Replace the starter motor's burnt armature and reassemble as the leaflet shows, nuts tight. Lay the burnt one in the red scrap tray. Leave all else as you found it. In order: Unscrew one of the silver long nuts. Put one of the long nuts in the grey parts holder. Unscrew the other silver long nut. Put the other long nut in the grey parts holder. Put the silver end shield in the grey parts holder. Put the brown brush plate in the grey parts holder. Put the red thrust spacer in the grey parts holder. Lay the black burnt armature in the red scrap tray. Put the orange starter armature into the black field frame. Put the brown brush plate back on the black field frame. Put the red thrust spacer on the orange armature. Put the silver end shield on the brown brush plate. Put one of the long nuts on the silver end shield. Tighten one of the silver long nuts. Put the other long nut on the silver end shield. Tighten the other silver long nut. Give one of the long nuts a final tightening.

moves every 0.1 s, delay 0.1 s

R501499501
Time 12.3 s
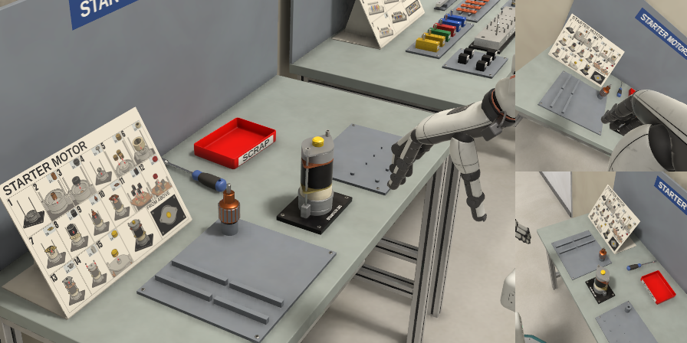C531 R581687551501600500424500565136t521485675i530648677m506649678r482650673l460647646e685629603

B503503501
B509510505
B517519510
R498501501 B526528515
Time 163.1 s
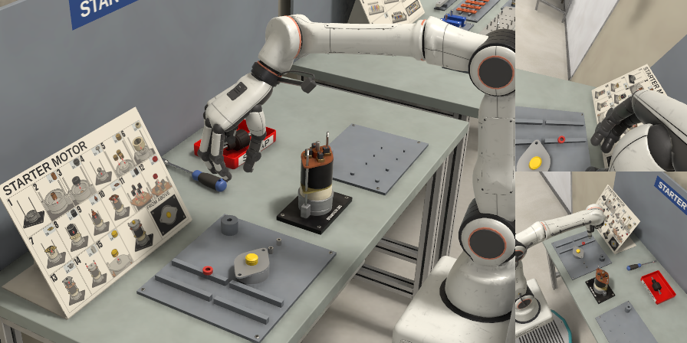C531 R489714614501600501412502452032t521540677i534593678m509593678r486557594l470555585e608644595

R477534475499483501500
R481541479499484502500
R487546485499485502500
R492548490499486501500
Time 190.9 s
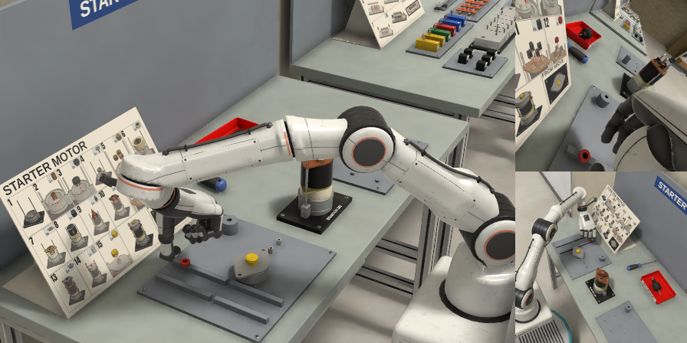C531 R465755602500600500558500582019t524538655i524595657m508561605r486557593l470555585e552676582

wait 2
Rt500499502i499502503m500500502
Rt500491511i499513514m500502513
Rt500474521i501530521m498519547
Rt499457519i505544516m497561567
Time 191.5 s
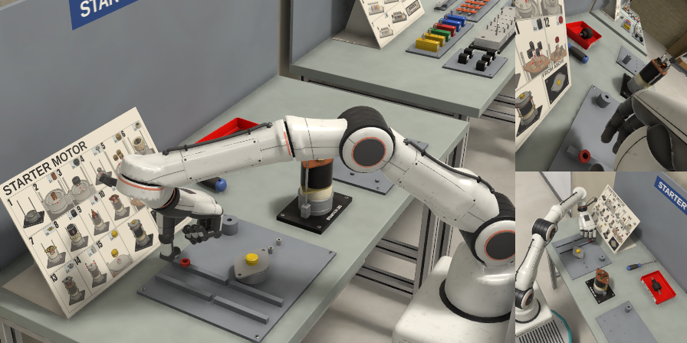C531 R465755602500600500558500582029t524533662i523604667m508562614r486557593l470555585e552676582

Rt500458509i507534507m501580555
Rt498474500i508517500m502560523
Ri506508499m503530502
Rt498496499m501513500
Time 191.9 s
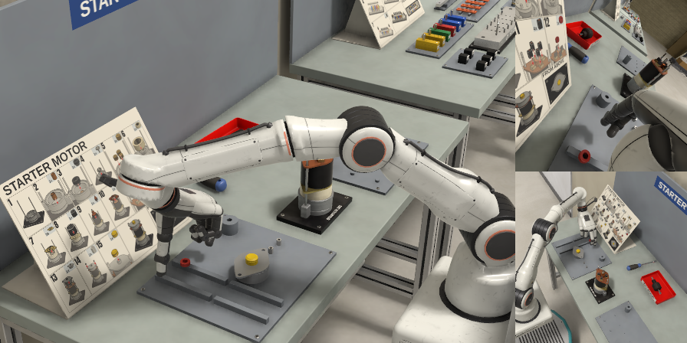C531 R465755602500600500558500582133t523487676i531644678m508639678r486557593l470555585e552676582

hold
Rt500507501i500494501m500494500
Rt500514501i500488501m500489500
Rt500515501i500485501m500489500
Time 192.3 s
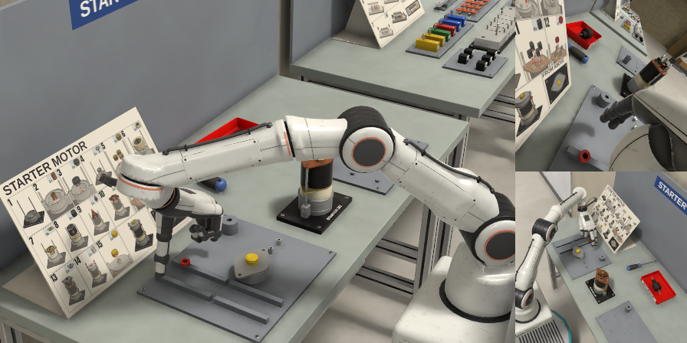C531 R465755602500600500558500582133t522489676i533644678m509643678r486557593l470555585e552676582

Rt500511500i500488500m500489500
Rt500512500i500488500m500488500
Rt500512500i500488500m500488500
Rt500512500i500488500m500488500
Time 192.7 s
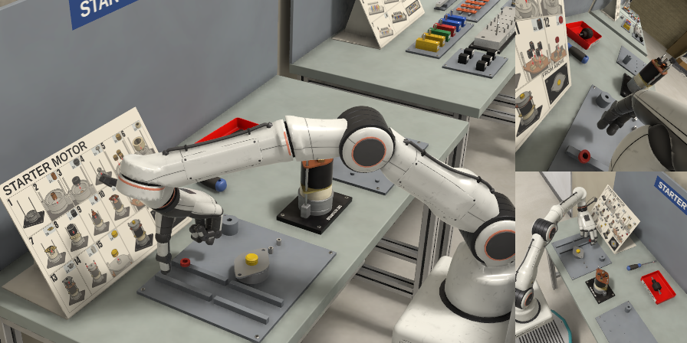C531 R465755602500600500558500582100t522506677i533627678m509628678r486557593l470555585e552676582

Rt500511500i500488500m500488500
Rt500510500i500488500m500488500
Rt500509500i500488500m500488500
Rt500509500i500488500m500488500
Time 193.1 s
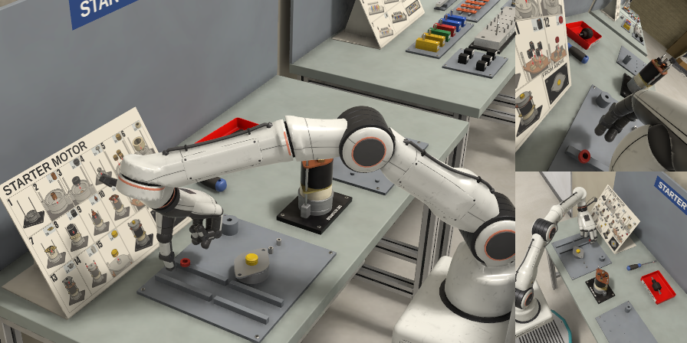C531 R465755602500600500558500582071t522520677i533611678m509613678r486557593l470555585e552676582

Rt500509500i500488500m500488500
Rt500509500i500488500m500488500
Rt500510500i500495500m500490500
Rt500510500i500495500m500495500
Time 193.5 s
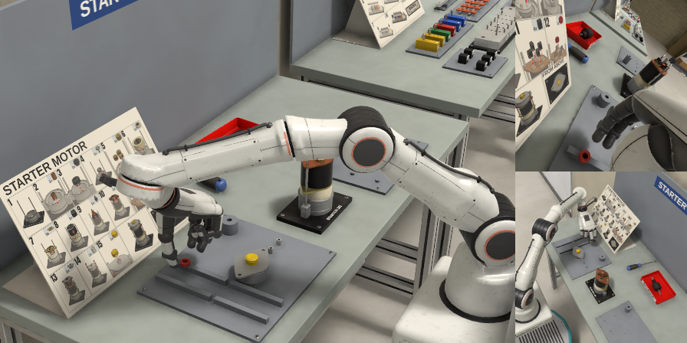C531 R465755602500600500558500582048t522529677i533598678m509600678r486557593l470555585e552676582

Rt500501500
Rt500502499i500496499m500498499r500500497l501501497
Rt500503500i500499500m500499500r499500500l501500500
Rt500505499i500499499m500498499r500500499l500500499
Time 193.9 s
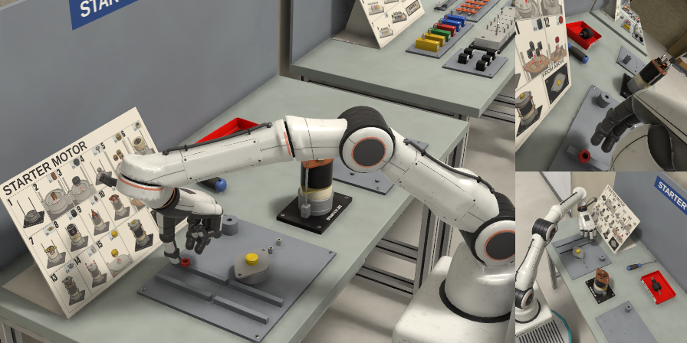C531 R465755602500600500558500582037t522535677i533593678m509594678r486557593l470555584e552676582

Ri500499500m500499500r500500498l500500498
Rt499500500i500501500m501500500r500500501l500500501
Rt500502500i500499500m500499500r499500500l501500500
Rt500500501i500501501m500500501r500500503l500500502
Rt500502500i500499500m500499500r500500501
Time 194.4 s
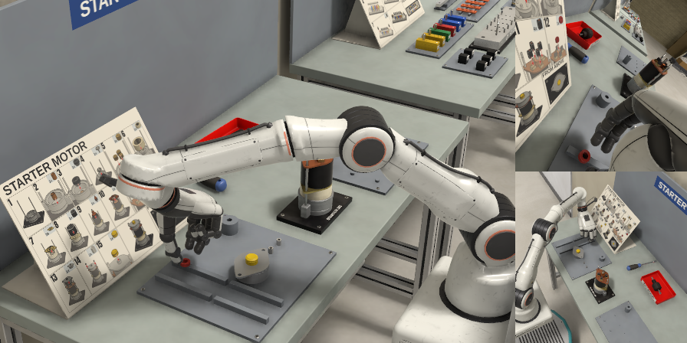C531 R465755602500600500558500582030t522541676i533592678m509593678r486557593l470555584e552676582

Rt500499500i500501500m500501500l500500501
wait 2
R500507505
R499516508
R499521507
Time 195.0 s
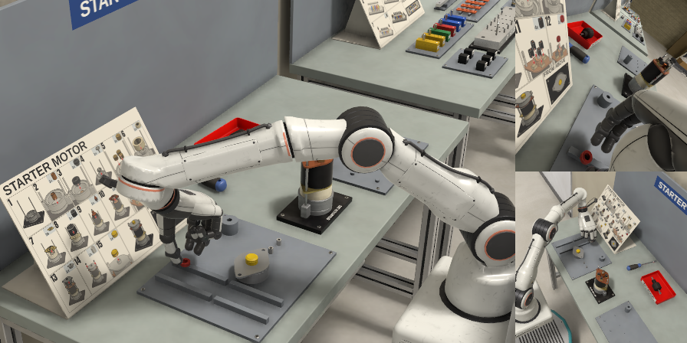C531 R465758604500600500558500582032t521540676i533593678m509593678r486557593l469555585e551678583

R500518504
R501510502
hold
hold
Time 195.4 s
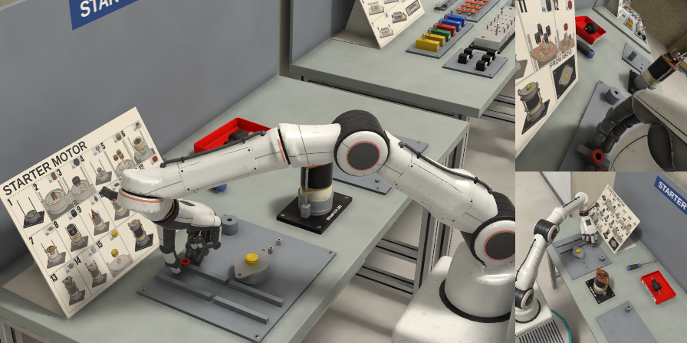C531 R464764605500600500558500582032t522540676i533593678m509593678r486557593l469555585e550679583

Rt500502500i500498500m500498500
Rt500504500i500496500m500496500
Rm500496500
Rt500504500i500496500m500495500
Rt500503500i500496500m500495500
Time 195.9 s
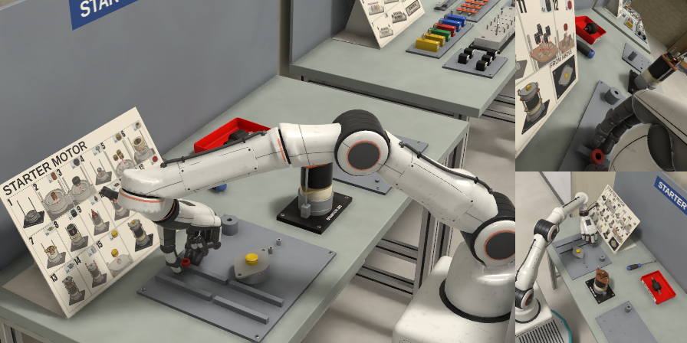C531 R464764605500600500558500582025t522544676i533589678m509589678r486557593l469555585e550679583

Rt500503500i500496500m500495500
Rt500503500i500496500m500495500
Rt499503500i500496500m500495500
Rt499504500i500495500m500501500
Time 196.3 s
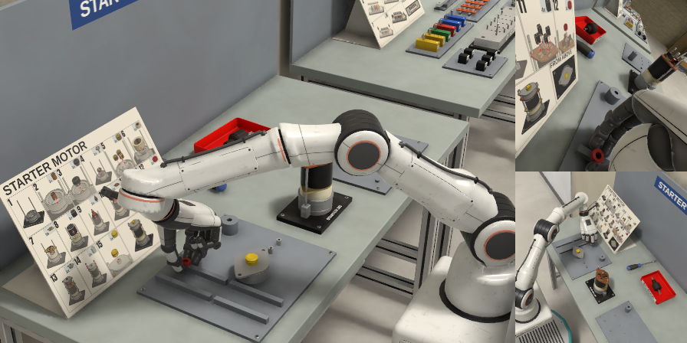C531 R464764605500600500558500582016t522547676i533585678m509584678r486557593l469555585e550679583

Rt500501499i500499499m500499499
Rt501505498i499499499m500497498r500500497l501501497
Rt502506498i499498499m500495498r500500496l501501496
Rr500500496
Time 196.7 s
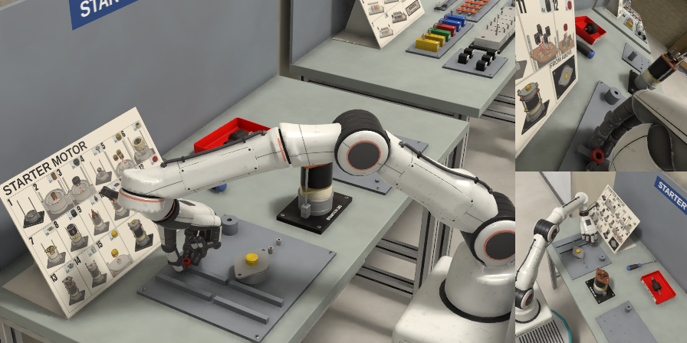C531 R464764605500600500558500582015t521548676i533584678m509584678r486557592l470556583e550679583

Rr500500496l501501496
Rt501504499i500496499r500500496
Rr500501496l501501497
Rr500501496l500501497
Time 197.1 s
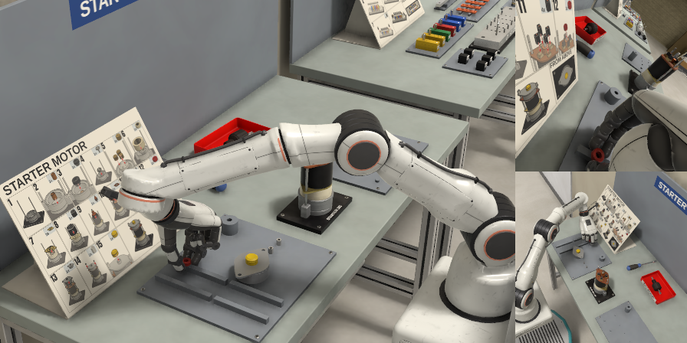C531 R464764605500600500558500582014t522549676i534584678m509584678r486557587l470557578e550679583

R501498500
R501493500r500501496l500501497
R501488500
R501485500t501505499r499501497l500501497
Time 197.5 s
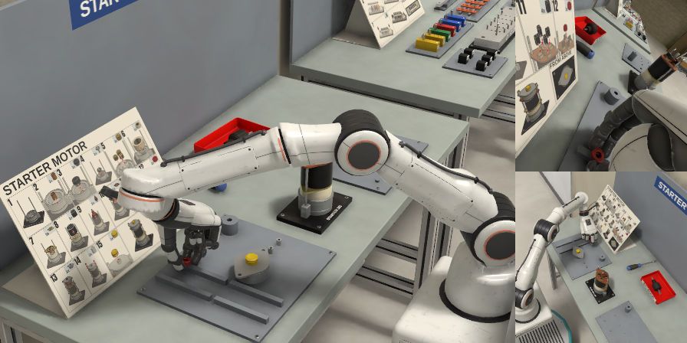C531 R464762605500600500558500582014t522548676i534584678m509583677r486558582l470558575e551678583

R501486501t501503500i499497499m500499500r499502498
R501491501r499502500l501500500
Rl501499502
Rt500504499r500500502
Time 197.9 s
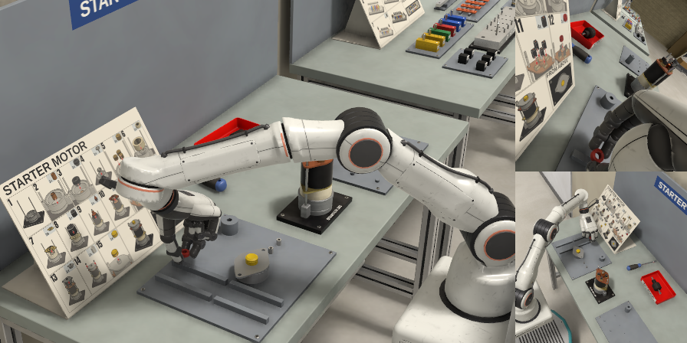C531 R464758605500600500558500582014t522547677i534584678m509583678r486560581l469559573e551678583

hold
R502497500
R502488500500498500500
R501477501500495500500
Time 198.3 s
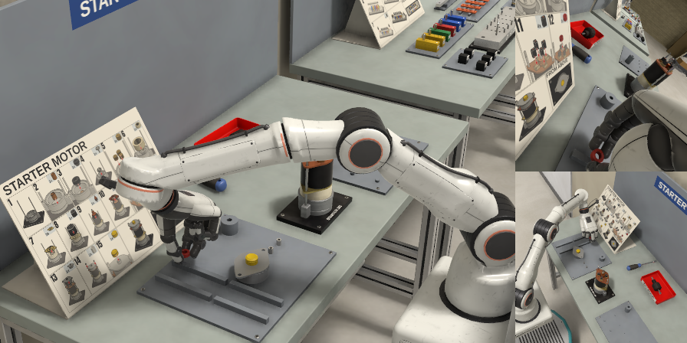C531 R464757605500600500557500582014t522548677i534584678m509583678r486560582l469558575e552677583

R502466502500491500500
R505460503500489500500
R508457505500487500500t501505498
R510458508500485500500t501506498m500498499r500501499l500500499
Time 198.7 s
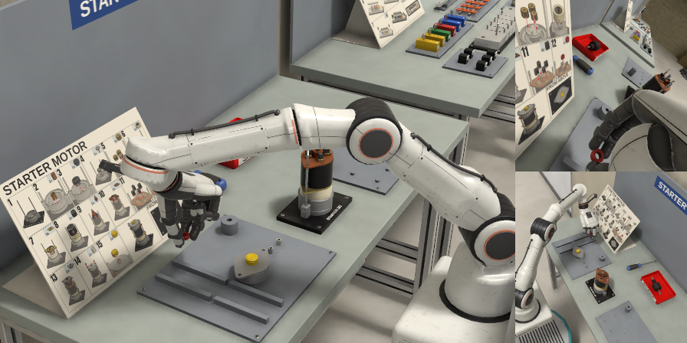C531 R465744605500600500547500588014t522548677i534584678m509583678r486560582l469558575e556671583

R515460511500484500500r500501498l500501498
R519464514500483500500t501506499i499496499m500497499
R522469517501483500500r499501498
R525474518501483500500
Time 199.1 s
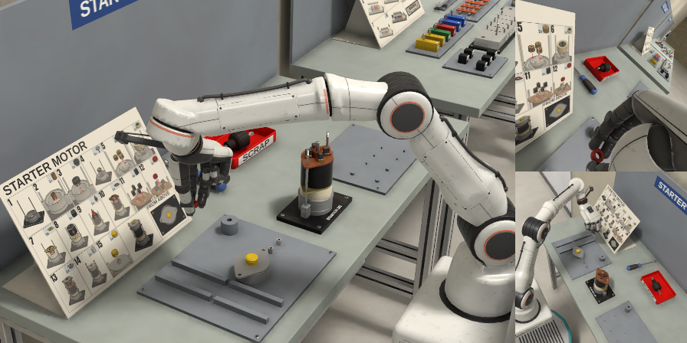C531 R472726611500600499520500598014t522548676i534584678m509582678r486560581l469559573e575656586

R527479520500483500500
R529483522500483500500
R529488522500483501500
R529492522500483501500
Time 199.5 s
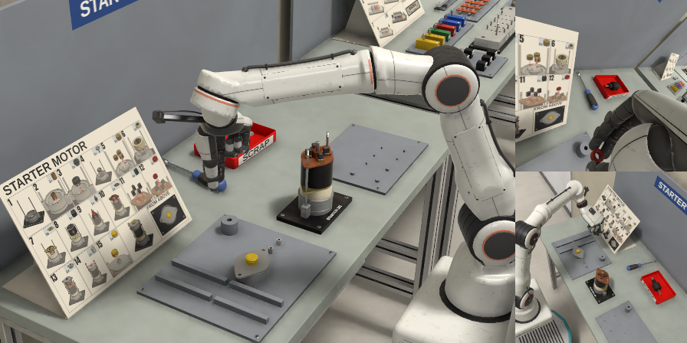C531 R484718620500600499493501600014t522548676i533584678m509582678r485561580l469559573e597646589

R530494522501483500500
R530496523501483500500
R531498523501483500500
R531498523500483500500
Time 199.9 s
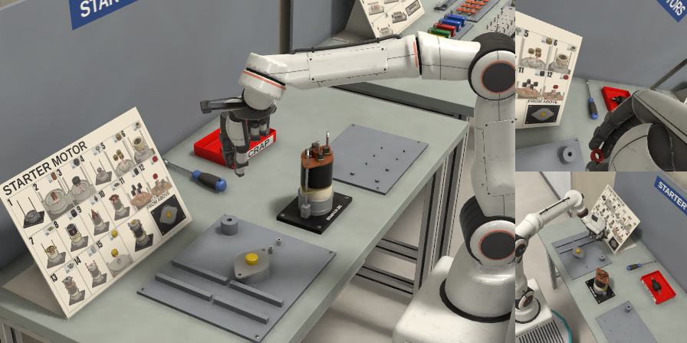C531 R496716630500600500466500594014t522548676i533584678m509582678r485561580l469559573e617643590

R531498524500483501500
R531498525501483501500
R533499525501483500500
R534499527500483500500
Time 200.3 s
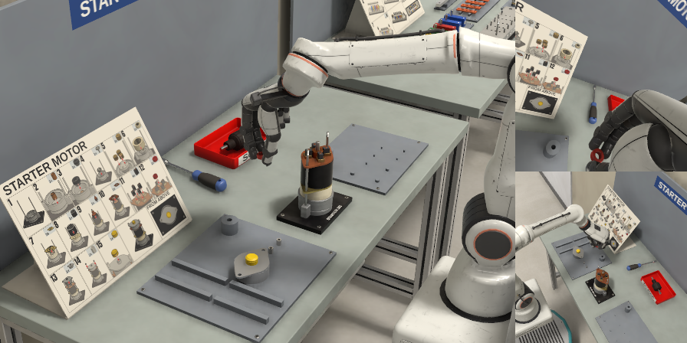C531 R510716640500600500442500581014t522548676i533584678m509582678r485561580l469559573e633643585

R534499527500484500500
R535499528500485500500
R536499528501486500500
R535499528501487500500
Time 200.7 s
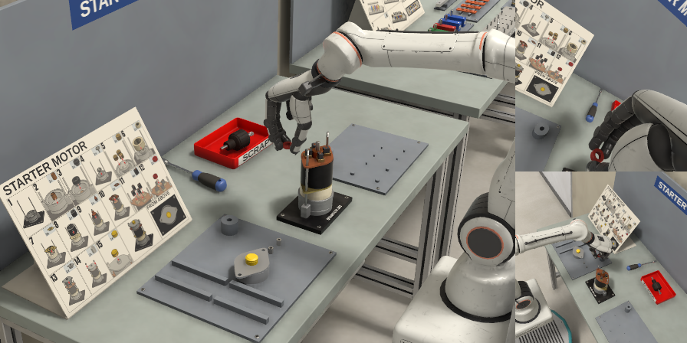C531 R525716652500600499424500564014t522548676i533584678m509582678r485561580l469559573e639645577

R534500527500489500500
R532500525500492499500
R528500521501495499500
R521500516
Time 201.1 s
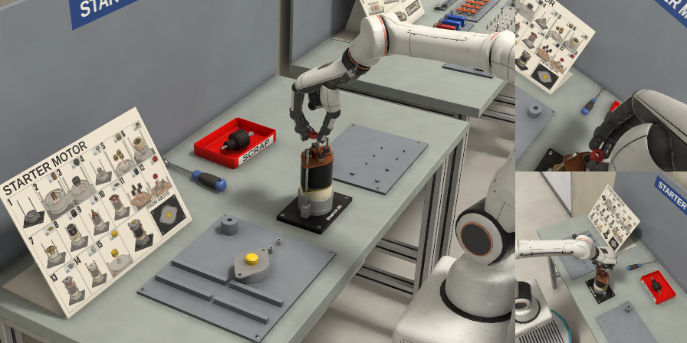C531 R539716663499600500415499552014t522548676i533584678m509582678r485561580l469559573e636646571

R510500508500500499500
Rm500499499l500500499
Rm500499500
R501500500t500504499i500497499r500500501l501499501
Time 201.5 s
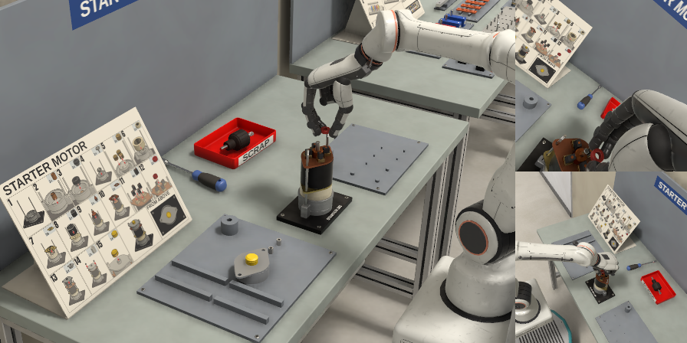C531 R543716666500600500414500551014t522548676i533584678m509582677r485561580l468559572e635645571

Rr500499502
R499500500l501499502
R495502498l501500502
R491505497
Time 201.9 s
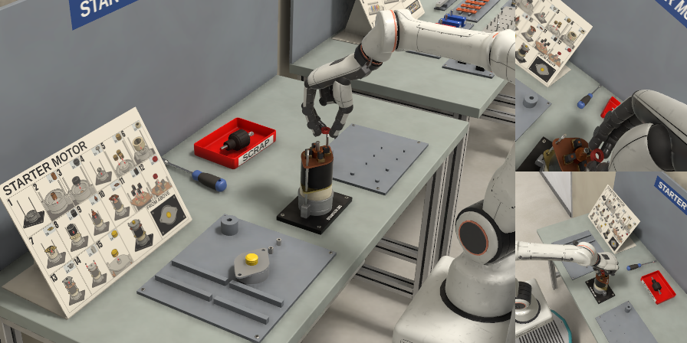C531 R543716667500600500414500551014t522548676i534584678m509583678r485560582l469558574e635645571

R492508497
R495510498
R498506499
hold
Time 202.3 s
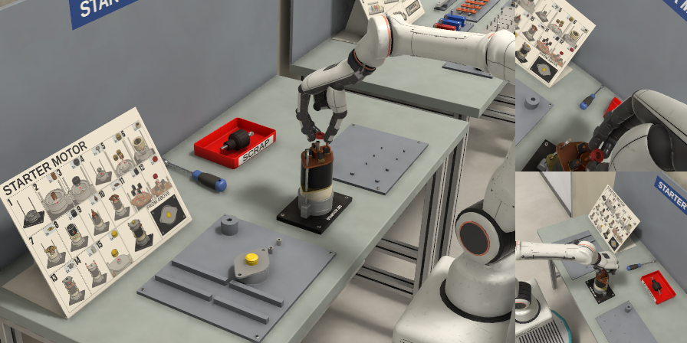C531 R540719665500600500414500551014t522548676i534584678m509583678r485560582l469558575e635645573

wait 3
R500500500
hold
hold
R500501500
R500503500
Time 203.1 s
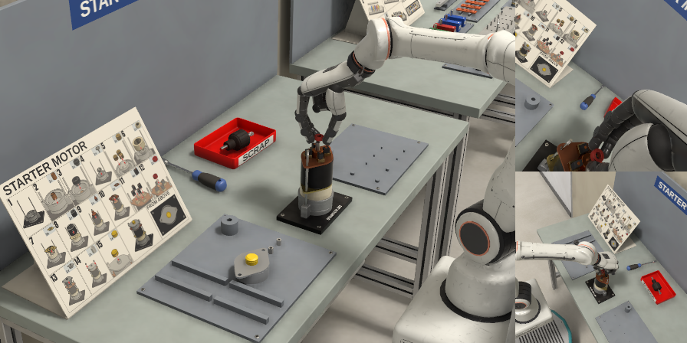C531 R539720665500600500414500551014t522548676i534584678m509583678r485560582l469558575e635645573

R500505500
R500505500
R500504500
R500504500
